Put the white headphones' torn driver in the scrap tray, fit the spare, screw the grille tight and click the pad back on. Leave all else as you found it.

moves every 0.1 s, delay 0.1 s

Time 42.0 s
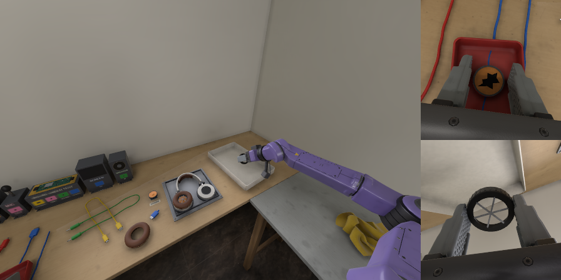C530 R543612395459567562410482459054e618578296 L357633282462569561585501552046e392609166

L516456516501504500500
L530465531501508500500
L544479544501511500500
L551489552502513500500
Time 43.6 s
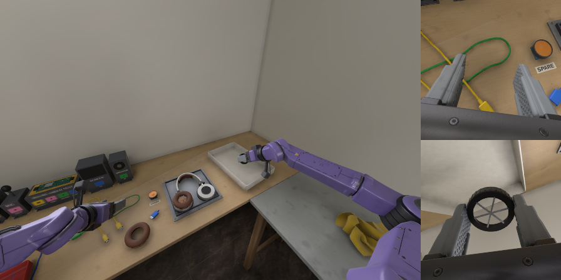C530 R543612395459567562410482459054e618578296 L411620337496565576600500506060e376553223

L555508552502512500500
L550512548502508500500
L540514539
L529513529
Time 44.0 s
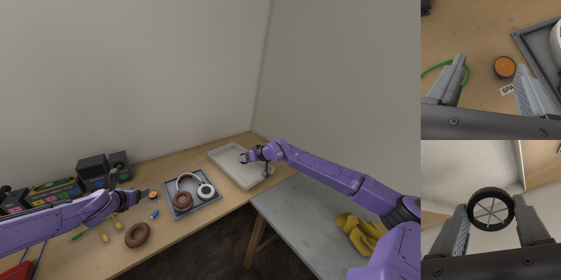C530 R543612395459567562410482459054e617578295 L427622352505564577600500494060e384552242

L517509517
hold
L503502503
hold
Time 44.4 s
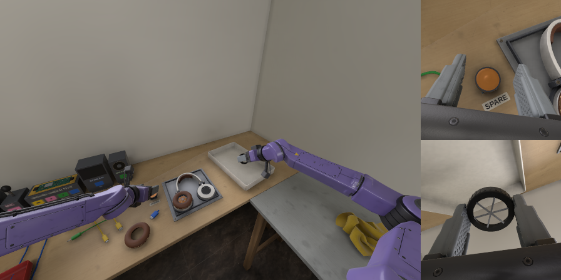C530 R543612395459567562410482459054e617578295 L433625358505563577600500493060e389555251

hold
hold
L500508503
L501515506
L502521507
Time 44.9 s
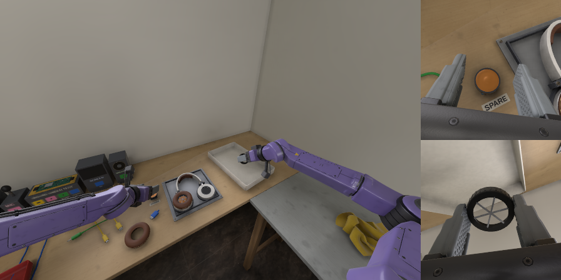C530 R543612395459567562410482459054e617578296 L433626359506563577600500493060e389555252

L502523507
L501521505
L501518502
L500512500
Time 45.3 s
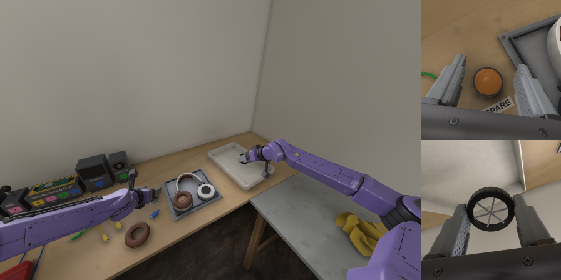C530 R543612395459567562410482459054e617578295 L433633361506563577600500493060e390560254

L500507500
L500503500
hold
hold
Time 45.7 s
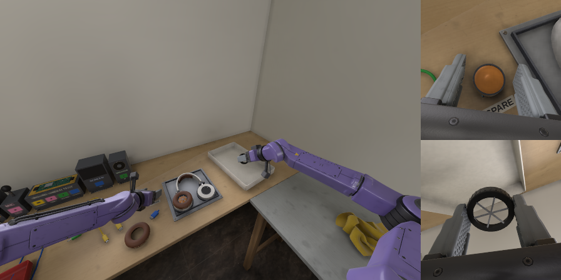C530 R543612395459567562410482459054e617578295 L433635361506563577600500493060e390562255

L500500500500500500476
hold
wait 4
L500492500
L500482500
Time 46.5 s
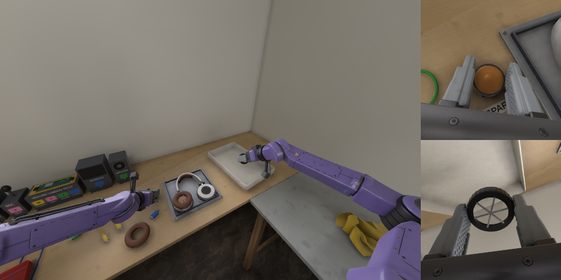C530 R543612395459567562410482459054e617578296 L433635361506563577600500493038e390562256

L501466500
L505455500500501500500
L522454501500504500500
L542462502500508500500
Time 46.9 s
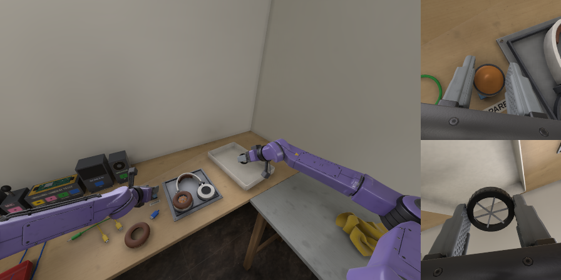C530 R543612395459567562410482459054e618578295 L434627361506563577600500493038e390557254

L561476503500511500500
L571488505500513500500
L576496505500513500500
R500500500 L578500505500514500500
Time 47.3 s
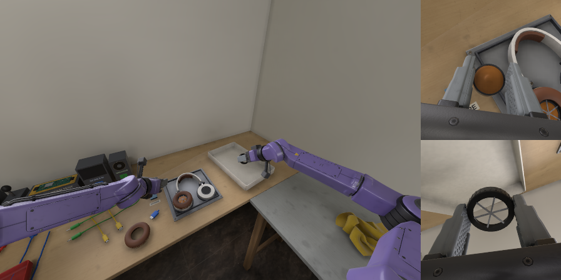C530 R543612395459567562410482459054e617578296 L448618362513563577599500484038e396551257

L578501504500514500500e537501528
L578502504500514500500e539502527
L577501504501514500500e541504526
L574503503501513499500e540506523
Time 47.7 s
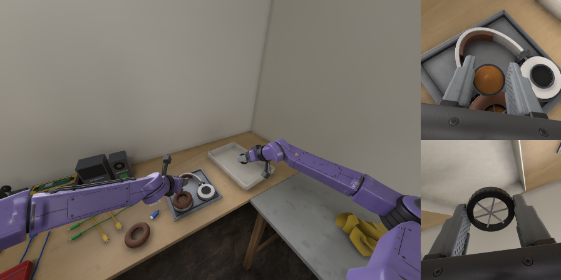C530 R543613395459567562410482459054e618578296 L472618364523563574595500470038e407551265

L563509502501511499500e535511520
L550516502500509499500e528515517
L531521501
L516523501
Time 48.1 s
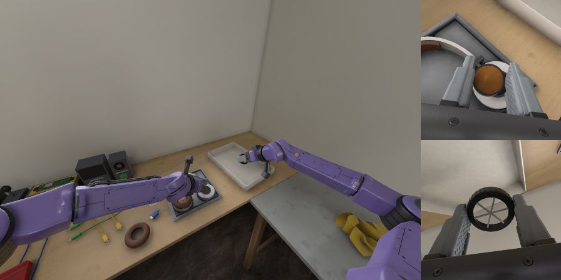C530 R543613395459567562410482459054e617578295 L492620365533563571591500458038e418554272

L506518500
hold
hold
hold
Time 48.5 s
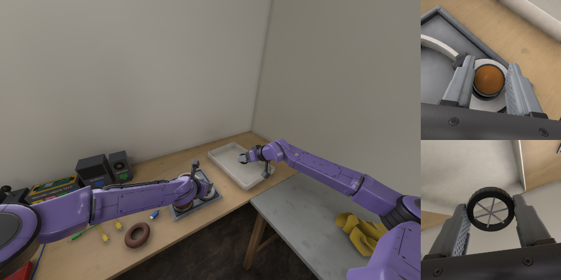C530 R543613395459567562410482459054e618578295 L496626365535563570590500456038e421558275

hold
hold
L499504500
L499508501
L499510501
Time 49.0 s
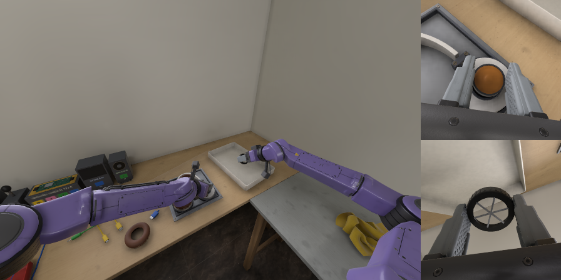C530 R543613395459567562410482459054e617578296 L496627365535563570590499456038e421559275

L499510501
L499509500
L500509500
L500506500
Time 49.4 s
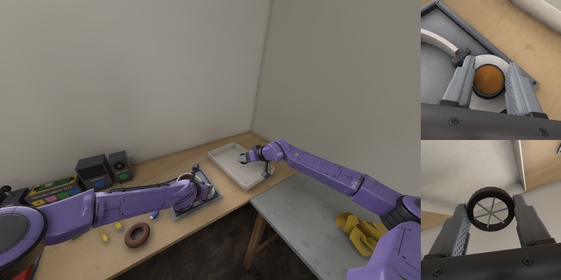C530 R543613395459567562410482459054e617578295 L496630366535563570590500456038e420561275

hold
hold
hold
L500501500500500500515
hold
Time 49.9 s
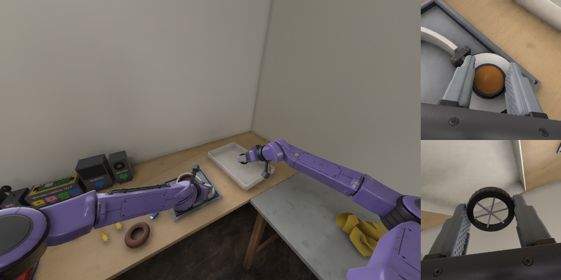C530 R543613395459567562410482459054e617578296 L496631366535563570590500456038e420562276

hold
hold
R497500498499499500500 L500495500
R491502494497499498500 L500488500
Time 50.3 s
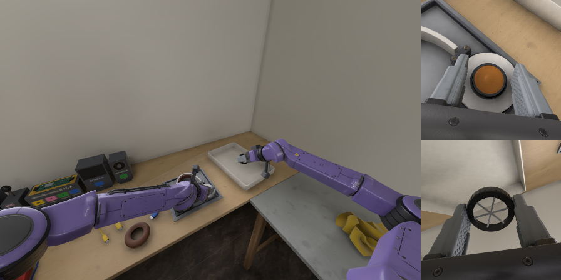C530 R543613395459567562410482459054e617578295 L496632366535563570590500456053e421562276

R481503488493499495500 L499477499
R470505481488499492500 L496465497
R460507475484500489500 L486462489500499500540
R454508471481499487500 L471468477500498500500
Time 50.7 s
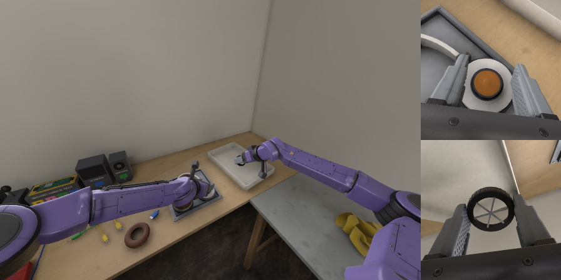C530 R537614391462574556410484460054e616577298 L495625365535563570590500456053e420559275

R451509468480499485500e464487539 L457480466500497500500
R449508467479499485500e458486540 L447491458500496500500
R448507466479499485500e453484539 L443498455500496500500
R448507466479499485500 L442502453500496500500
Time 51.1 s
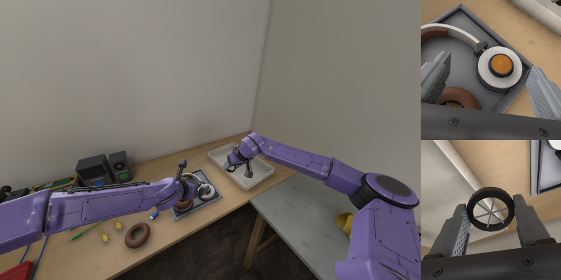C530 R523617382473588539408489462054e606573309 L484618356532562571591500459093e410551267

R449507466479499485500 L442503453500496501500
R449506466479499485500 L442503453500496501500
R453507467479499486500 L441503453500495500500
R458508471480499486500 L441503453499495500500
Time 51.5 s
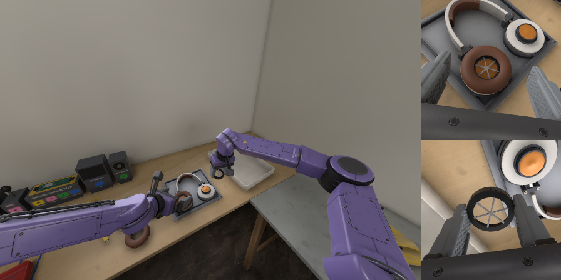C530 R507619372488598518407496463054e589567320 L466619342529562573593501463093e394550254

R467513476484497489500 L441504453499495500500
R474520482489492493500 L442505453499495501500e465506433
R483524488495489497500 L445510455e470513434
R491525494498488499500 L450516458500497500500e474518436
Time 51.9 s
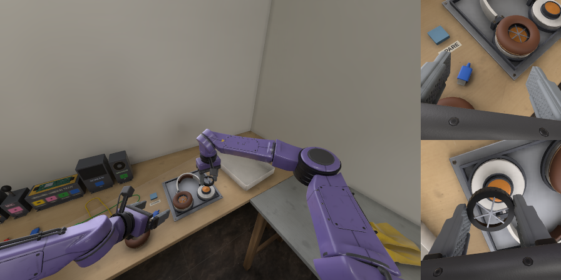C530 R497623364499600501409500459054e573564325 L448620327525563574595501467093e381552235

R496520497500490500500 L458520465e480521445
R499513499500494500500 L469521474e486522460
L480518483
L489512490
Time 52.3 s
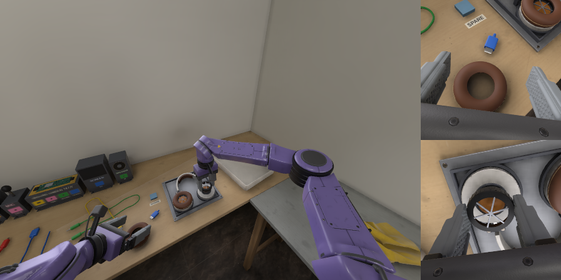C530 R495629363500600500413500450054e571567327 L436625317524562575595500469093e374557217

R500500501
hold
hold
hold
R500504500
